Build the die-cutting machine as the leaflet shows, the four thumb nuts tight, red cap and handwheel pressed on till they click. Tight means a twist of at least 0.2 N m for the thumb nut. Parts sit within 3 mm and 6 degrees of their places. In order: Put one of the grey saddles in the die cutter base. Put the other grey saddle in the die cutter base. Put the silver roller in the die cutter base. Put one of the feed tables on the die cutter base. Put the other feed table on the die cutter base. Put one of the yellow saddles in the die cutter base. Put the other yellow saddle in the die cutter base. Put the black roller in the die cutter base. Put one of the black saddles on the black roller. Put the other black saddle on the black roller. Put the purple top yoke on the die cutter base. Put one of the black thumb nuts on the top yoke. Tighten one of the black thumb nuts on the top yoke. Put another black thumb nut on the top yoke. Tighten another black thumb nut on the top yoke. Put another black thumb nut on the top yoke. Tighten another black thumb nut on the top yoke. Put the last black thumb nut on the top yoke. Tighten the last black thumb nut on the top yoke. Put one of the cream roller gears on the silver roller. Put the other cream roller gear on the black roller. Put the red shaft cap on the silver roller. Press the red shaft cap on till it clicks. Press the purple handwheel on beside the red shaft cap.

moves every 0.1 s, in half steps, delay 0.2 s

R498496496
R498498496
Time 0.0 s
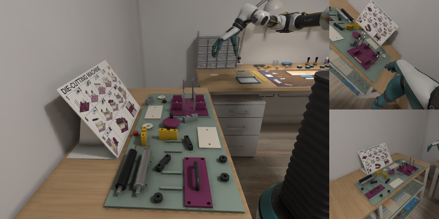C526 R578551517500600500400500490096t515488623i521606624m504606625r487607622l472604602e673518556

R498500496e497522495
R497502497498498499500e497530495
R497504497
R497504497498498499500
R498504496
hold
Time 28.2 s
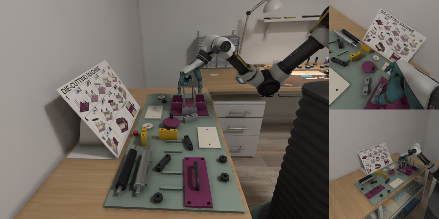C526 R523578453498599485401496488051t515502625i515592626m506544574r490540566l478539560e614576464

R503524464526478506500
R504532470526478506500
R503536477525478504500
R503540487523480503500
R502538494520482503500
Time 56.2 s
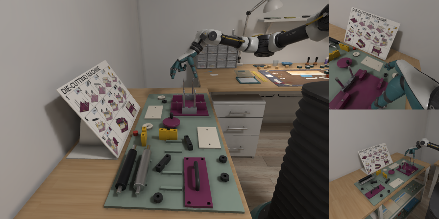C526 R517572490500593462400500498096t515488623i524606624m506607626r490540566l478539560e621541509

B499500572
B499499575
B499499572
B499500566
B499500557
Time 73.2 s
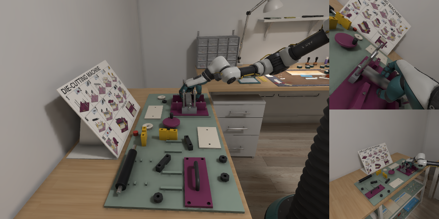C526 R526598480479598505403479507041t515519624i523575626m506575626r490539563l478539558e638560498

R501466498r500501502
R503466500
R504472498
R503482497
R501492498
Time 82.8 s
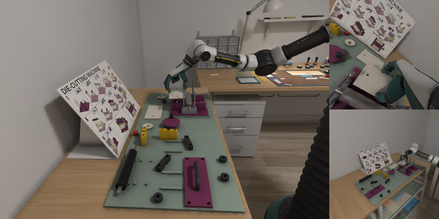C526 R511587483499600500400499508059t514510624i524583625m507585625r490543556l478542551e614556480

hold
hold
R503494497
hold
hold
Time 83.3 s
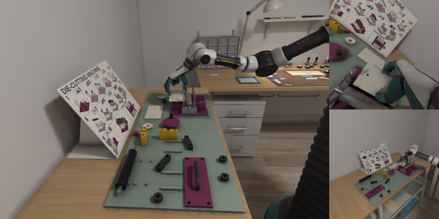C526 R511589483499600500400499508059t514510624i524583625m507585625r490543556l478542551e614556479

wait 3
R503498500
R503504500500502500500
R504508498
R504510498
R503508500
R503506500
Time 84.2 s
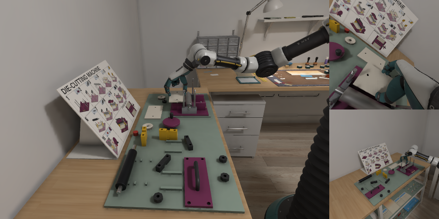C526 R510591483499600499400499509059t514510624i524583625m507585625r490543556l478542551e615557479

R503504500
R504502498
hold
hold
hold
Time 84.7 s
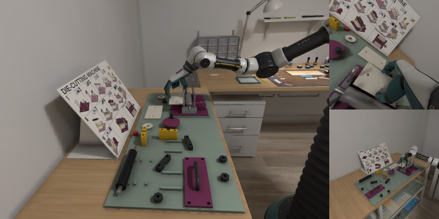C526 R510593483499600500400499509059t514510624i524583625m507585625r490543556l478542551e615557478

Rt502519498i499493500r500500501
Rt501510499i500498500m500495499r500499502l501499503
Rt501499500i500504500m500501500r500499505l501497505
Rt501495500i500506500m500503500r500498505l501499504
R501498498i500506500l500499502
Rt501494500m500503500r500500502l500500502
Ri500501500m500501500r500500502
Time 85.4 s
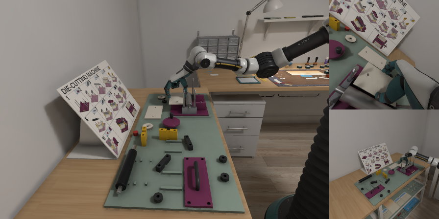C526 R510593483499600500400499509065t515507624i524588625m507588625r490541562l478540556e615557478

Rt500496500r500500502
R504490498i500499500r500500502l501500502
R504480498r500500502
R503460493t501500500
R502440481t500502500r500499501l500500501
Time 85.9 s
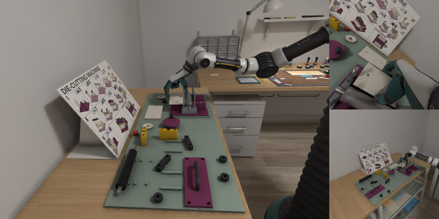C526 R511592483500600499400500509071t515503624i524588625m507589625r490541565l479539559e615557478

R501428460499496502500r500499501
R502428437500490500500
R502436417500488500500t500501500
R502448404500488500500
R500464398500486500500
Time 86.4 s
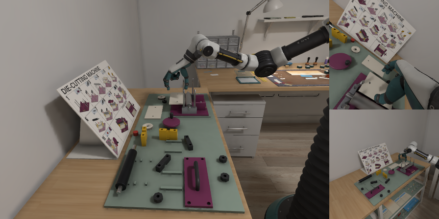C526 R510576470499600499400499504069t515505624i524588625m507589625r490540566l479539560e611555474

R501478390501486498500
R502492389501486498500
R502504389500484500500
R501518396500486500500
R502534399500486500500
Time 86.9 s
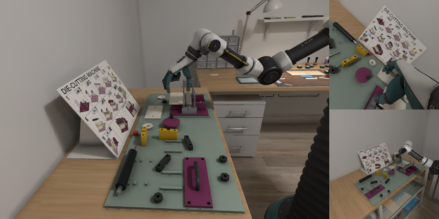C526 R510572442500600500400500491068t515505624i524588625m507589625r490540566l479539560e606558453

R501544409500488500500
R501552422500490500500
R503546446500492500500
R504534470
R503518487
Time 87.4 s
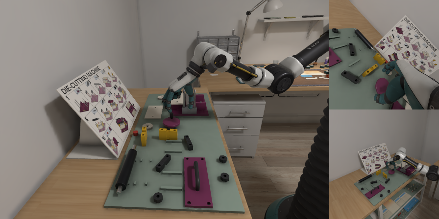C526 R510584420500600500402500481068t515505624i524588625m507589625r490540566l479539560e608562437

hold
hold
hold
B502499497
B508497488
B518493476
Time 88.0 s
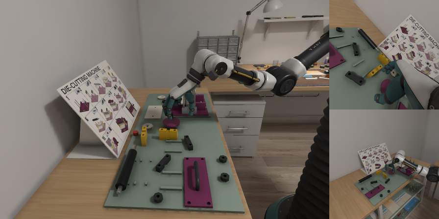C526 R510587419500600500402500480068t515505624i524588625m507589625r490540566l479539560e609562436

B527488465
R493502499500500500500 B534485455
B538483448
B541481445
B542481443
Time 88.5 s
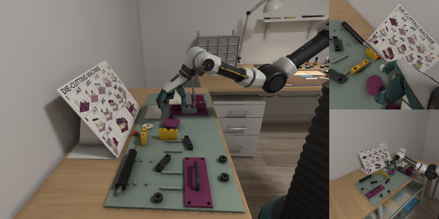C526 R499587441500600500400500492068t515505624i524588625m507589625r490540566l479539560e598562448

B539482446
B535484451
R507494498 B529487461
B522491471
B512495483
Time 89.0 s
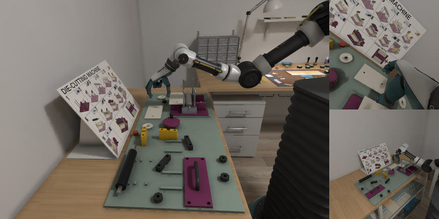C526 R487587479500600500401500511068t515505624i524588625m507589625r490540566l479539560e587563466

hold
hold
hold
hold
hold
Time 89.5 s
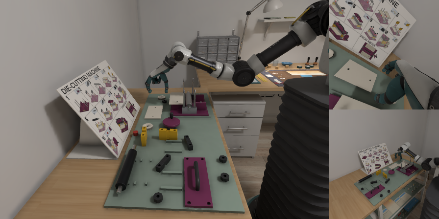C526 R487586487500600500401500516068t515505624i524588625m507589625r490540566l479539560e586563469

hold
hold
hold
hold
hold
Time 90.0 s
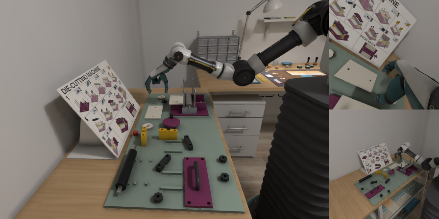C526 R486587487500600500401500515068t515505624i524588625m507589625r490540566l479539560e585563469

R499502492
R495508481500498500500t500505500i500497500m500497500
R490516464500494500500t500501500i500499500m500499500
R485524452500492500500t500507500i500496500m500496500r500500499l500500499
R481530447502492501500t500499500i500501500m499500500r499500500l501500500
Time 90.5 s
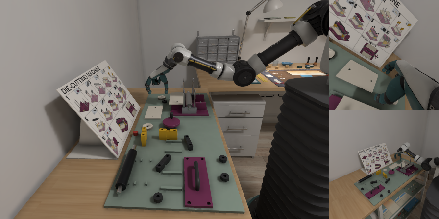C526 R486589484500600500401500515065t515507624i524587625m507587625r490540566l479539560e585563466

R483530448502494501500m500501500r500500501
R489522460500496500500r500500501
R493512474500496500500
R497502488
hold
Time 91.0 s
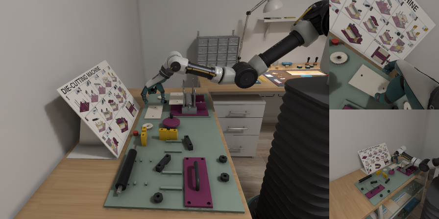C526 R481596473500600500400500509065t515507625i524587625m506587625r490540566l479539560e583562459

hold
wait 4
R503502497
R501512496
R502524494
R502532494
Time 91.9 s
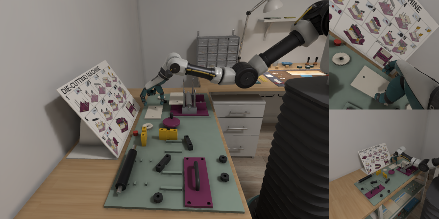C526 R481598472500600500400500508065t515507624i524587625m507588625r490540566l479539560e583562458

R501532496
R503528497
R503516497
R503508497
hold
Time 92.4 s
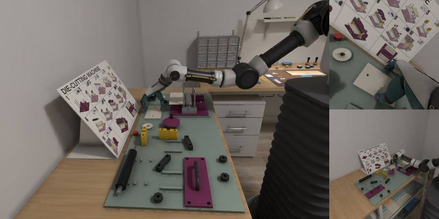C526 R481606471500600500400500508065t515507624i524587625m507588625r490540566l479539560e584563457

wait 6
Rt500505500i500495500
hold
Rt500505500i500495500
Rt500505500i500495500
Rt500505500i500495500
R504502498500500500500t500501500i500495500
Ri500495500
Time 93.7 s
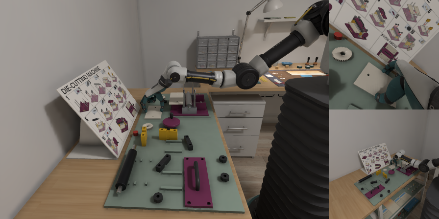C526 R480606471500600500400500508062t515509624i524583625m507588625r490540566l479539560e583563457

Ri500495500
Ri500499500
Rt501509500i500496500m500496500r500500499l500500499
Rt501518499i499492499m500492499r500500497l500500497
Rt502524498i499489499m500489499
Rt502524497r500500497l501500497
Rr500500497
R506498499r500500497l501500498
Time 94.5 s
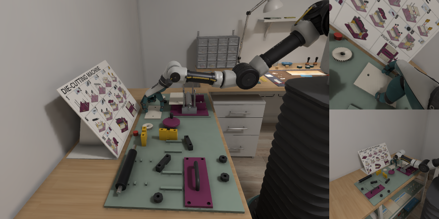C526 R480606471499600500400499508059t515509625i524582625m507585625r490540563l479539557e584563457

R506486499r500500497l500500498
R513464500
R520432501r500501497l500500498
R532410502
R540398504
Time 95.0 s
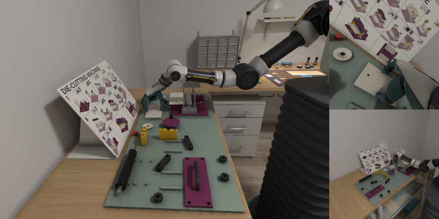C526 R482602471500600500400500508059t514510624i524583626m507586626r490540559l479539554e585564458

R546396506500500500500r500501498l500501499
R548394508
R552400506
R559410506r499502499l500501499
R574430510
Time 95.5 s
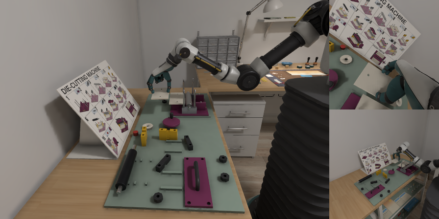C526 R493576473499600500400499508059t514510624i524583626m507586626r490541557l479540552e587566462

R588454512
R601478515
R608496515
R608510515
R606522516
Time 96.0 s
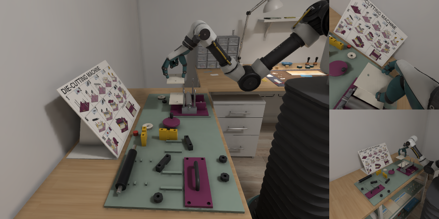C526 R514564476499600500400499508059t513510624i524583626m507586626r490543556l478541551e598573474

R594532511
R573538508
R550540504
R526542500
R510542498
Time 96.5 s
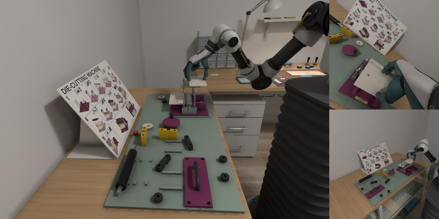C526 R538572480499600500400499508059t513510624i524583626m507586626r490543556l478541551e623576495

R501544496
R500542497
R500538497
R501530498
R501520498
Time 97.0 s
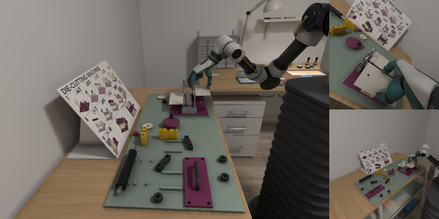C526 R540584481500600500400500508059t513510624i524583626m507586626r490543556l478541551e630579493

R501510498
hold
hold
hold
hold
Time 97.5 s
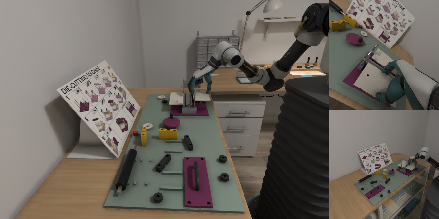C526 R540589481499600500400499508059t513510624i524583626m507586626r490543556l478541551e632580492

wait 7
R498498496
hold
hold
hold
R500500497502502501500
R500506497500504503500
R501510496
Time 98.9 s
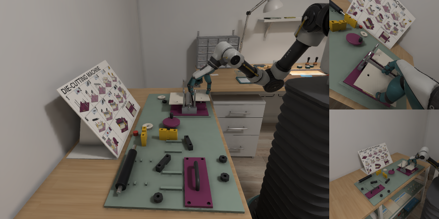C526 R539589480499600500400499508059t513510624i524583626m507586626r490543556l478541551e632581490

R501512496
R500510497
R500508497
R501508498
hold
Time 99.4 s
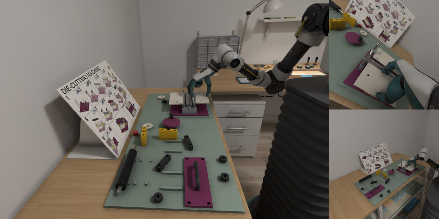C526 R539592480498600500401498510059t514510624i524582626m507585626r490543556l478541551e633582488

R500508497
hold
hold
Rt503520498i499490499m499492498r500500501l500500501
Rt502510500i500496500m499496499r500498503l500500503
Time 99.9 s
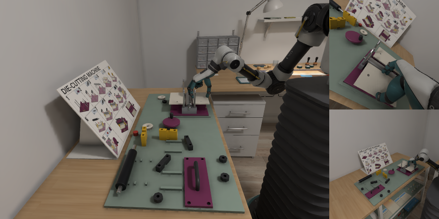C526 R539593480498600500401498510059t513510624i524582626m507585626r490543556l478541551e634583488

Rt502499500i500503500m500501500r500499505l501498507
Rt502496500i500506500m500503500r500499505l501499505
Rt502495500i500507500
Rt502495500i500504500r500500502l500500502
Rt502495500i500501500r500500502
Rr500500502
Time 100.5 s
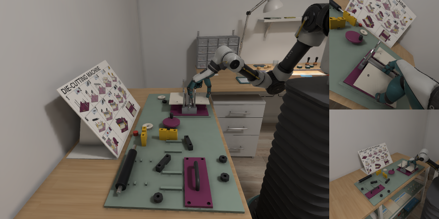C526 R539593480498600500400498510067t514507624i524589626m507588625r490541563l478540558e634583488

R501496498t502496500r500500502l501500501
R501492498
R501486498r500499501
R500478497t500500499r500499501
R500476497t499502500
R500480497
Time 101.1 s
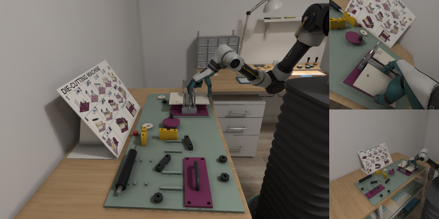C526 R539591480498600500400498510071t516503624i524589626m506588625r490541565l479540559e633582489

R501486498
hold
Rt500501500
R500496497
hold
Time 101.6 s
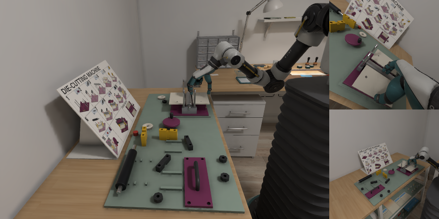C526 R539588480498600500400498510068t515505624i524589626m507588625r490540566l479540559e632581490

Rm500499500
Rt500496500i498505500m499487496
Rt500490500i495511500m498466480
Rt500485499i494514499m499461462
Rt500487499i494511498m501473460
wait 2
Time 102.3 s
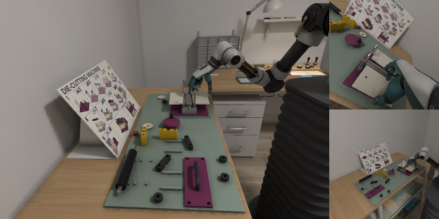C526 R539588480498600500400498510068t515492624i518603625m505549595r490540566l479540559e632581490

Rm500499494
hold
R498494493t500516501i500489501
R490486487497500500500
R479470475496500499500t500513500i500487500
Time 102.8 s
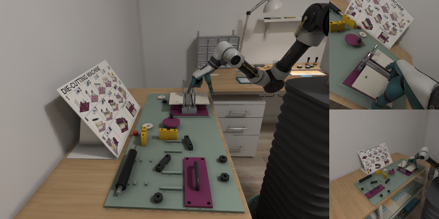C526 R539588480498600500400498510070t515489623i515605624m506543575r490540566l479540559e631581489

R466454462494500501500t500512500i500487500
R453442450492498501500t500514500i500486500
R447434442490496500500t500514500i500486500
R445430438490496500500t500511500i500487500
R442434435490498500500t500509500i500490500
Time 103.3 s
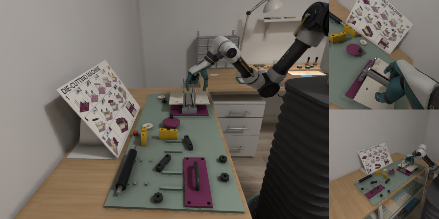C526 R531578471498600494400499509033t515514624i516581625m506543575r490540566l479540559e613582473

R440448434490498500500t500502500i500496500m500500499
R435462430489498501500t500501500i499497500
R434476426489496501500t500503499i500495499
R430488424488496503500t501513497i501487497m500500498r500500498l500500498
R430496424486498502500t500503500i500497500m500501500r500500501l500499500
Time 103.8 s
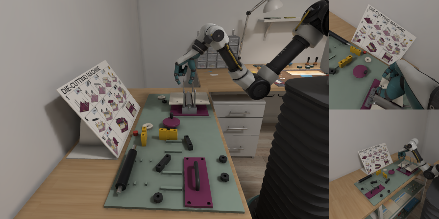C526 R514565453499599484400500507019t515523624i515570625m506543574r490540566l479540559e593572451

R430500424486498502500t501508499i501493499m500501499r500500499l500500499
R432508425488496503500t499494502i499507502m500500502r500500501l500500501
R435524430488498503500t499495501i499506501r500500501
R440542434489498501500
R444558439489498501500
